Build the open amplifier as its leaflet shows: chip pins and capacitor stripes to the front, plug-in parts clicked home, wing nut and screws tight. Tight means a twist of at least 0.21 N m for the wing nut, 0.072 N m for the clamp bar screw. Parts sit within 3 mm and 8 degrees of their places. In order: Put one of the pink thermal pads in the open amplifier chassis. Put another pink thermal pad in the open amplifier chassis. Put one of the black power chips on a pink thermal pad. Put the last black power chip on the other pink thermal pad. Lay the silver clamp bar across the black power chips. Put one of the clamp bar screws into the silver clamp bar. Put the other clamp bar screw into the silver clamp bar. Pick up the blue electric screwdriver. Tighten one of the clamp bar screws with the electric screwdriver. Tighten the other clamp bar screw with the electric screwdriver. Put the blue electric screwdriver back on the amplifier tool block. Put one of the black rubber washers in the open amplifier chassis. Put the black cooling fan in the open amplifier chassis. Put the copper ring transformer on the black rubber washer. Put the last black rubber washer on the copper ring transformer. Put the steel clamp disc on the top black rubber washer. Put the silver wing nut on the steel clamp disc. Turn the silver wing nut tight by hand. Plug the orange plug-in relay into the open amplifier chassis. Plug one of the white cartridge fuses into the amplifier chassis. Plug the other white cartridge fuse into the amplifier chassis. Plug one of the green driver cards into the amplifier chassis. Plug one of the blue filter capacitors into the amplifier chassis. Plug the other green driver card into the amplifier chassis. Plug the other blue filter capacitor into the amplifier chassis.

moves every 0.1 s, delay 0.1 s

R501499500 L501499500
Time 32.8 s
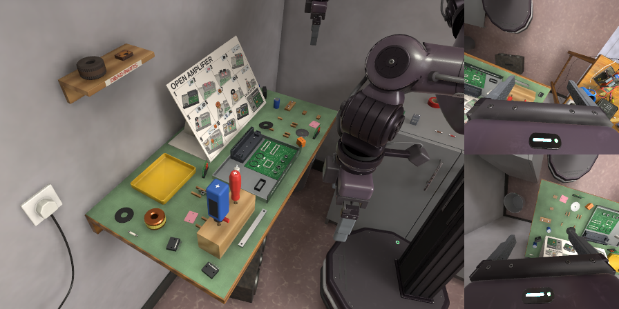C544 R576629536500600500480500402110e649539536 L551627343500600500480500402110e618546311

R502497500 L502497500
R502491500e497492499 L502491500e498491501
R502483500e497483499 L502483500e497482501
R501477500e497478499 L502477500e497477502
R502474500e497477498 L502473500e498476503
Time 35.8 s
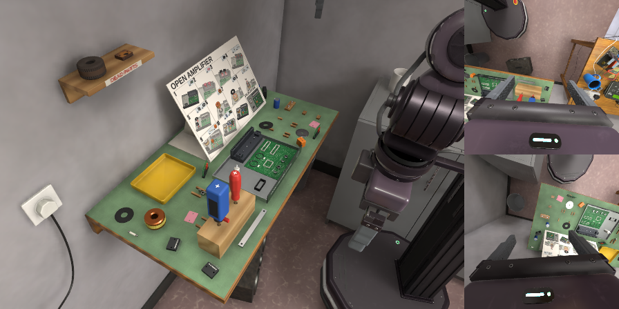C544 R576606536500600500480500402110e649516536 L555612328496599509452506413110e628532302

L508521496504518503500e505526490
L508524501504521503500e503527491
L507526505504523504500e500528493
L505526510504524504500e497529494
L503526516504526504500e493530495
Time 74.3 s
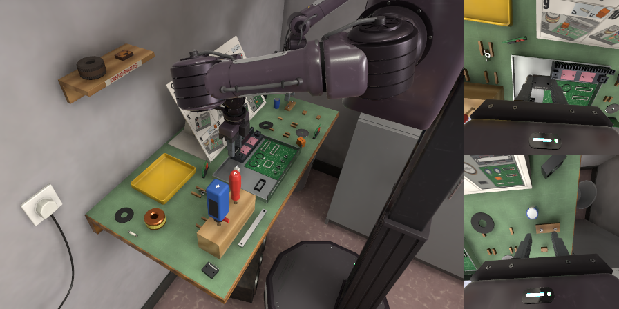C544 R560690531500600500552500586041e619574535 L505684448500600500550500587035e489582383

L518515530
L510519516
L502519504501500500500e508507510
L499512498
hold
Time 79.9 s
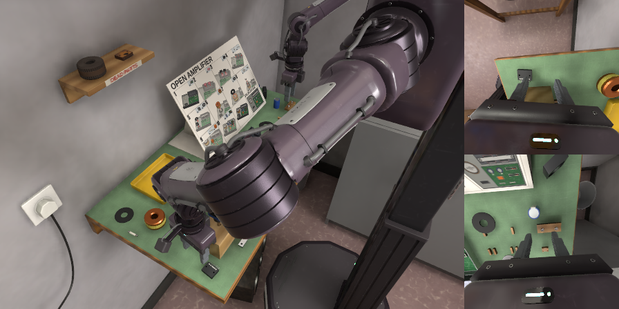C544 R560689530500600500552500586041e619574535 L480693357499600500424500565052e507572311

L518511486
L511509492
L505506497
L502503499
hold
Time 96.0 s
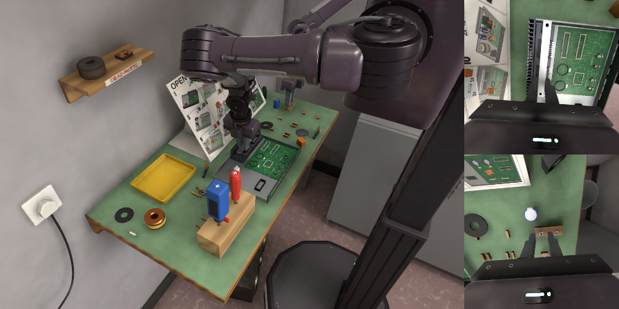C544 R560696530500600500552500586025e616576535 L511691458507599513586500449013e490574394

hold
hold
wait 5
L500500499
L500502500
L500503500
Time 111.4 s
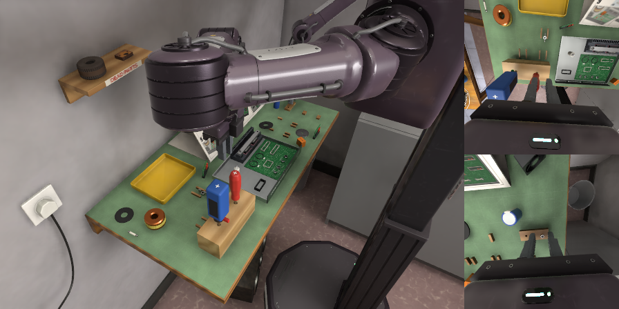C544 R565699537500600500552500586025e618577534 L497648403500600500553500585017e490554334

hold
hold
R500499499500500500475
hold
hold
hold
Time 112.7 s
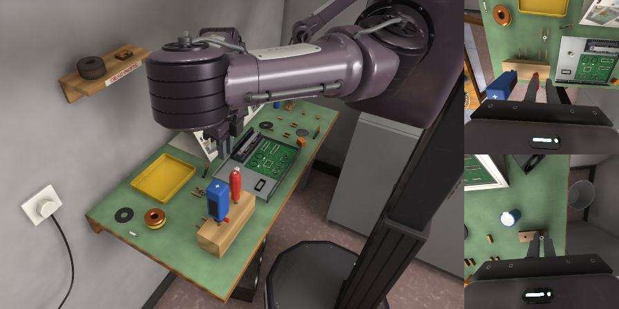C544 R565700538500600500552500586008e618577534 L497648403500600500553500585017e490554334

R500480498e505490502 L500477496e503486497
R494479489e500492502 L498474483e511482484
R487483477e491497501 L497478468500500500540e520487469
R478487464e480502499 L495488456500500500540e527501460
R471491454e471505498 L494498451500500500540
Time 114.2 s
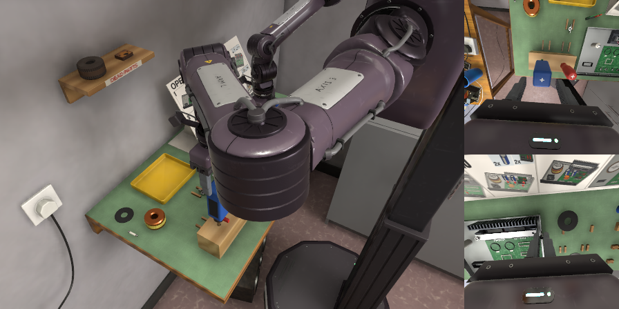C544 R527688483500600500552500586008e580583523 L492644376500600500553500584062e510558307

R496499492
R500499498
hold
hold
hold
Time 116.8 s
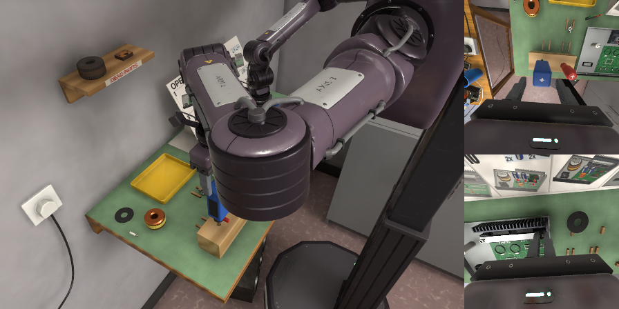C544 R525691481500600500552500586008e576586520 L492644376500600500553500585062e510558307

R502499500
hold
hold
hold
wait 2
R501499500500500500514 L502509501
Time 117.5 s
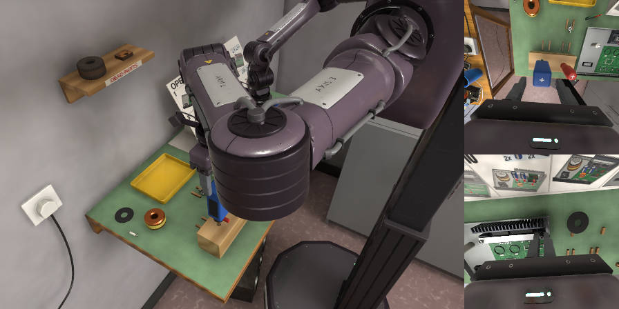C544 R525692481500600500552500586008e576586520 L492644376500600500553500585062e510558307

R501499500500500500507 L501520501
L501527501
L501528501
L502529500
Re499501499 L502528500e493509506
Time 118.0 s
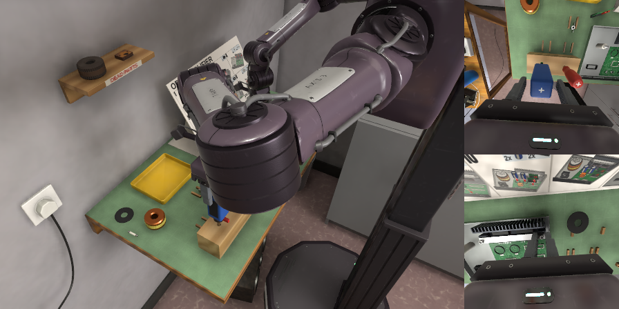C544 R525692481500600500552500586015e576586520 L492655376500600500553500585062e507559310

R502500500 L502523500
R502500500 L502518500
L501509501
hold
hold
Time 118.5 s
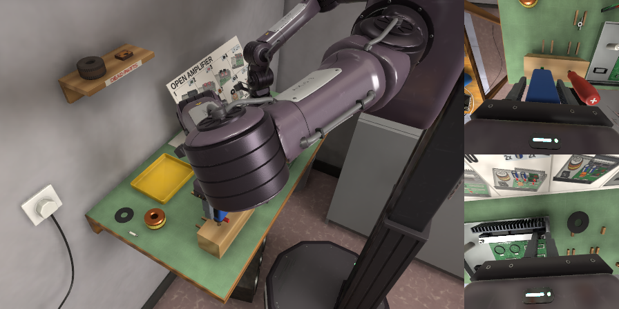C544 R525692480500600500552500586015e576586520 L492667376500600500553500584062e504562312

L502499500500499500471
hold
L501499500
hold
hold
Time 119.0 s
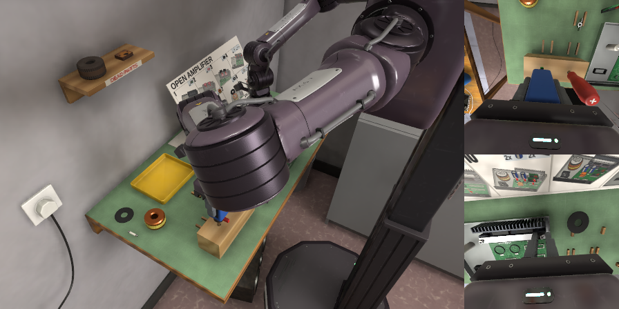C544 R525692480500600500552500586015e576586520 L492667376500600500553500585042e504562312

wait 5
L502499501
hold
hold
R505490502 L502486501
R511482506 L502472501
R526483514 L502461500
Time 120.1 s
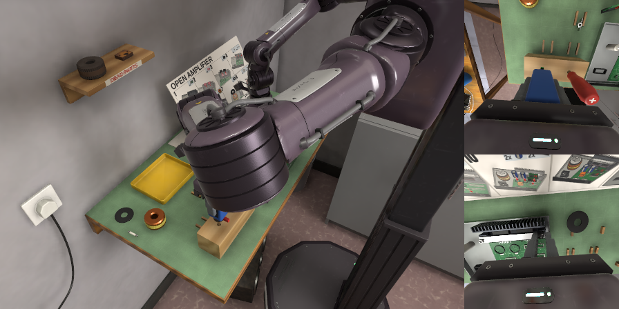C544 R525690481500600500552500586015e577585520 L492665376500600500553500585042e505562312

R542489522 L502456500
R552493528499500500500 L502460505
R555495530 L500469514
R553497529 L496481533
R549498527 L493490551
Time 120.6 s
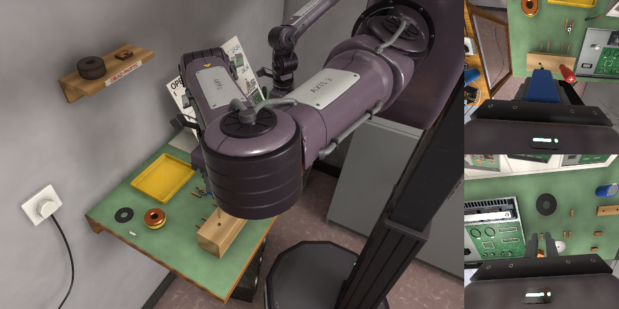C544 R547684492500600500552500585015e599579532 L492645379500600500553500585042e507559309

R542499523e543487507 L492496562e456478561
R534499519 L495498565e463477567
R525498513 L501498565e472478570
R518498508 L509498565e480485570
R511499504 L517497563e487493567
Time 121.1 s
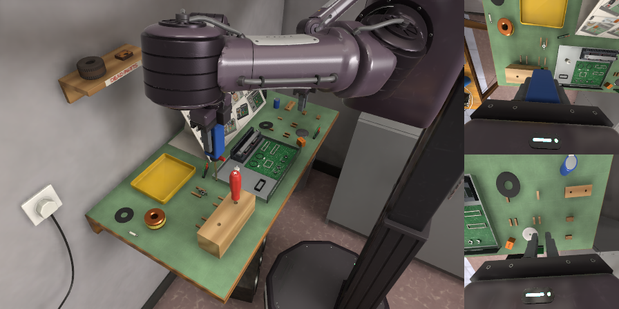C544 R568683503500600500552500586015e623573535 L490643412501600499553500585042e488548343

L523498560e493500564
L527500557e499502563
L528503552e504504558
L525509542e507507549
R501499498 L519516530e507512538
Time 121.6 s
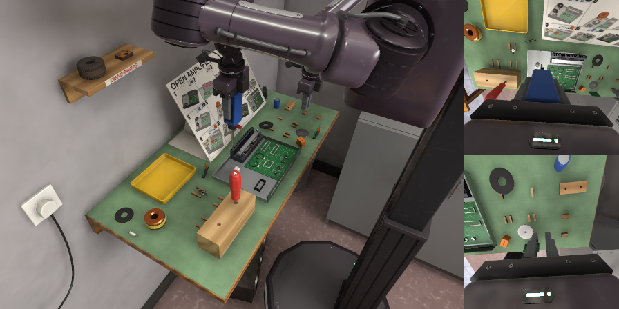C544 R571683504500600500552500586015e625572535 L503644445500600500553500585042e486547378

L510518515
L503518503
L499512498
L499505497
hold
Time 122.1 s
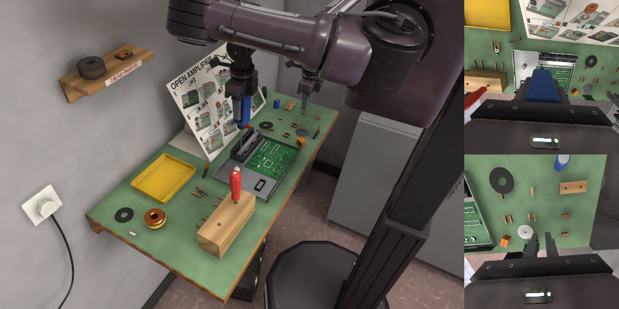C544 R571683504500600500552500586015e625572535 L508653453500600500553500585042e488553389

L501499499
hold
hold
hold
hold
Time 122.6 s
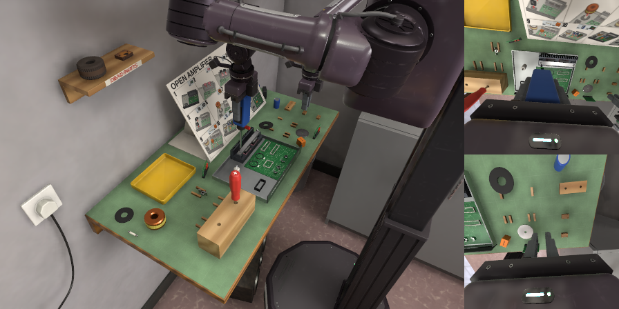C544 R571683504500600500552500586015e625572535 L508653453500600500553500585042e488553389

R500499498 L500499497
R500498497 L500499496
R500498497 L500499496
R500499498
hold
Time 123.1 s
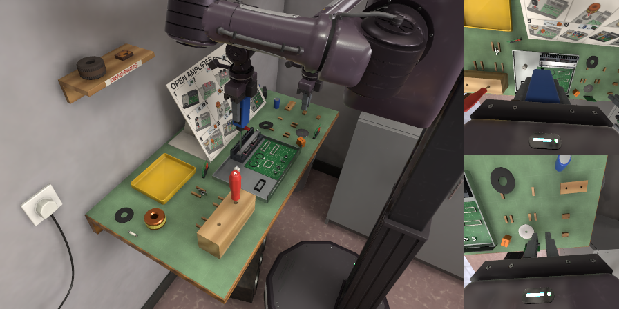C544 R570683504500600500552500585015e625572535 L508654453500600500553500585042e488553388

hold
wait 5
L500499499
L500500500
L500501500
L500502499
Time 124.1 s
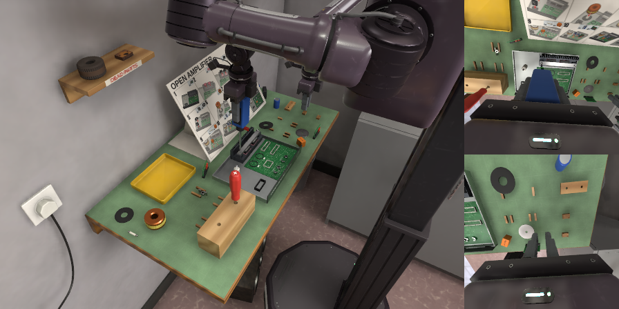C544 R570683504500600500552500586015e625572535 L508654453500600500553500585042e488554389

L501502498
L501501498
L500500498
hold
hold
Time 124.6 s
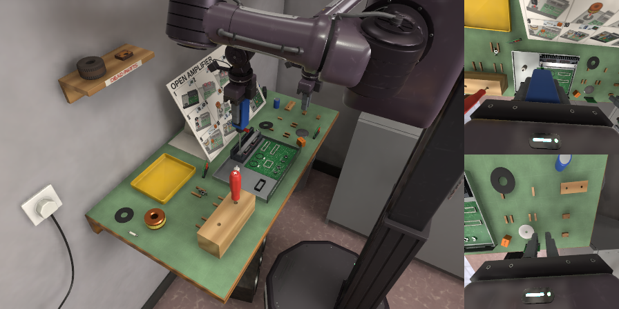C544 R570683504500600500552500586015e625572535 L508656453500600500553500585042e488555389

hold
L501500498
L501502498
L501503498
L501503498
L501504498
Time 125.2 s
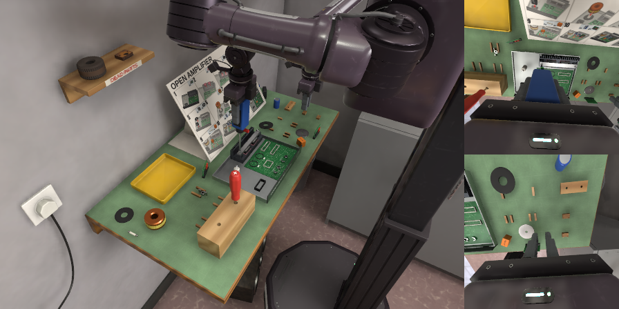C544 R571683504500600500552500586015e625572535 L508656453500600500553500585042e488555389

hold
L501505498
hold
hold
hold
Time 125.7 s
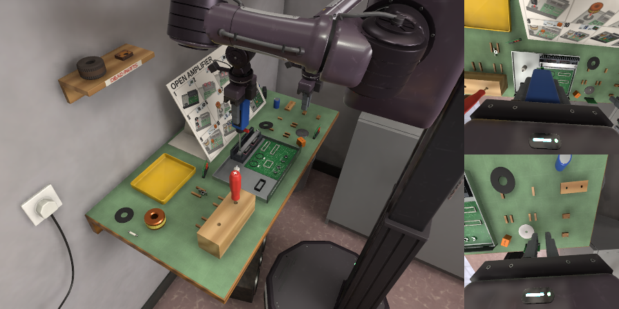C544 R571683504500600500552500586015e625572535 L508656453500600500553500585042e488555389

hold
hold
hold
hold
hold
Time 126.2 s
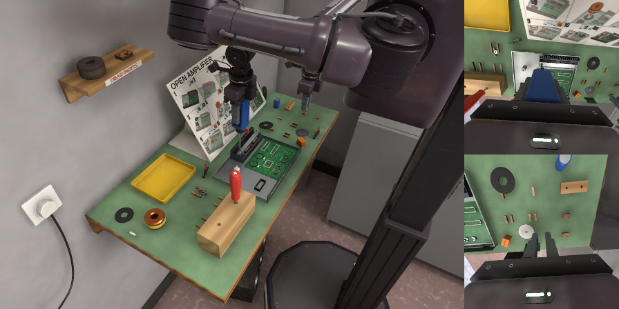C544 R570683504500600500552500586015e625572535 L508656453500600500553500585042e488555389

L501505498
hold
hold
hold
hold
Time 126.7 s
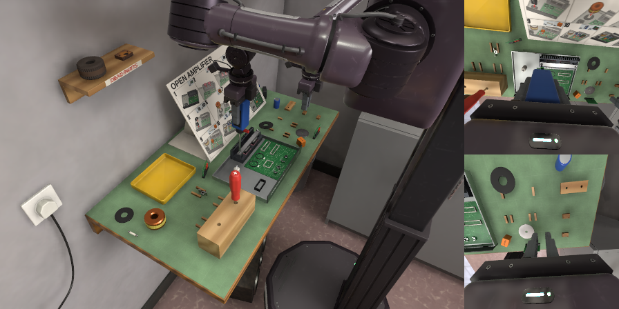C544 R571683504500600500552500586015e625572535 L508657453500600500553500585042e488555390

hold
hold
hold
hold
L501504498
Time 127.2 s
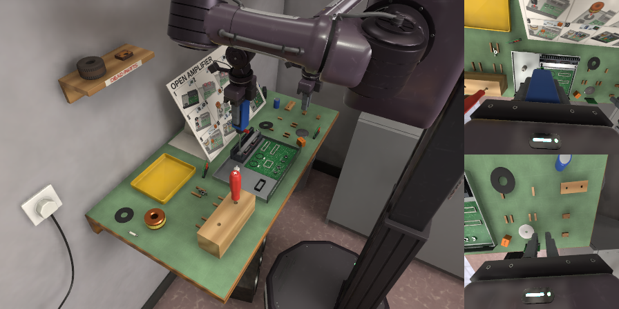C544 R570683504500600500552500586015e625572535 L508657453500600500553500585042e488555390

hold
hold
L501505498
hold
L501504498
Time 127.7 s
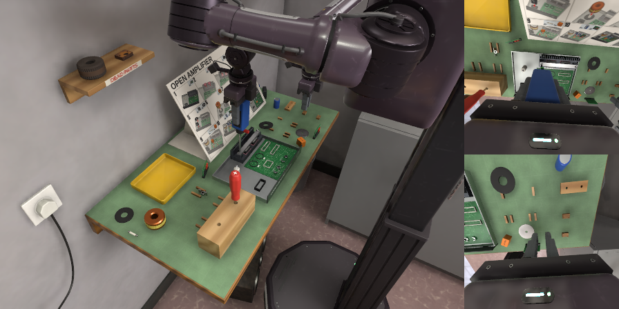C544 R571683504500600500552500586015e625572535 L508657453500600500553500585042e488555390

hold
hold
L501504498
hold
L501504498
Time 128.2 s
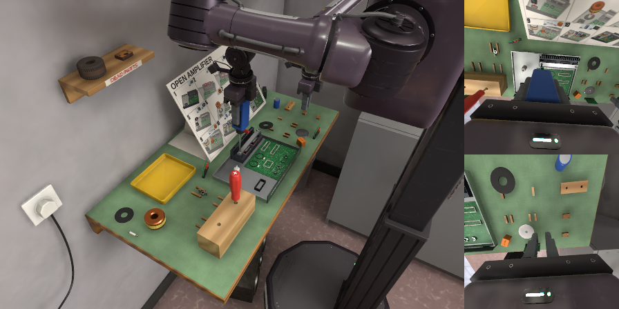C544 R570683504500600500552500586015e625572535 L508657453500600500553500585042e488556390

hold
L501505498
L501504498500501500500
hold
hold
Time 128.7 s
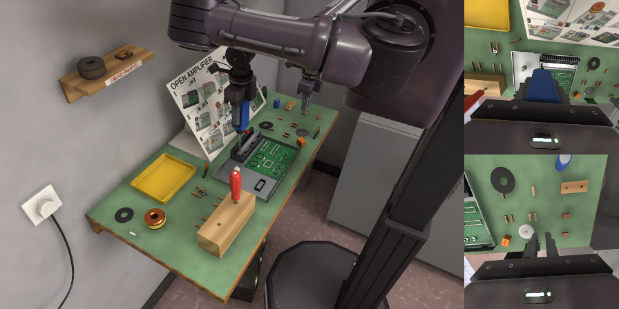C544 R570683504500600500552500586015e625572535 L508657453500600500552500585042e488556390

hold
hold
hold
L501505498
hold
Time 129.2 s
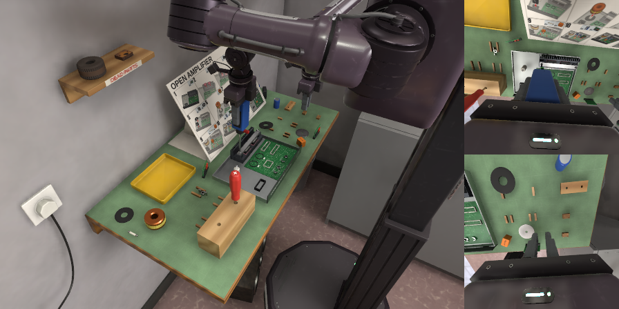C544 R570683504500600500552500586015e625572535 L508657453500600500551500586042e488556389

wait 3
L501504498
hold
hold
L501503498500501500500
L501500498500500500500
L501491497
L502481499
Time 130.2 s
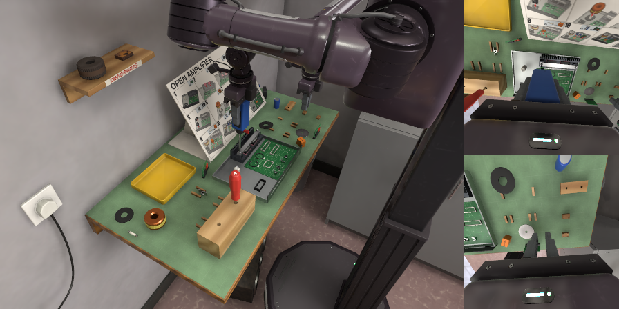C544 R570683504500600500552500586015e625572535 L508657453500600500551500586042e488556390

L508477511
L516481525501501501500
L524494536500501501500
L526502543500501500500
L523504540500501500500
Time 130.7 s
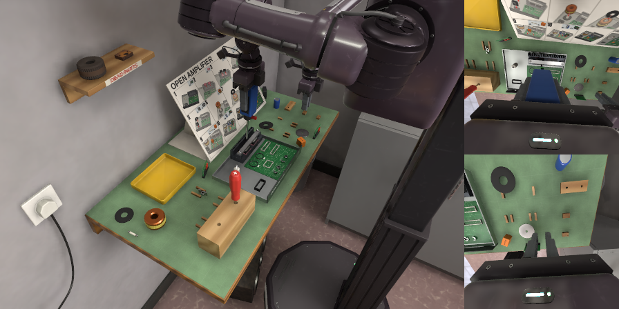C544 R571683503500600500552500586015e625572535 L516651465500600500552500585042e492554399

L519504533
L514502522
L510500513
L506499507
L504499503
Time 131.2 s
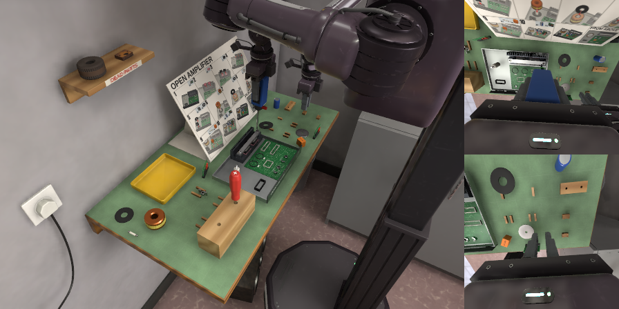C544 R570683504500600500552500586015e625572535 L524653480500600500553500585042e502557414

L502499501
hold
hold
hold
hold
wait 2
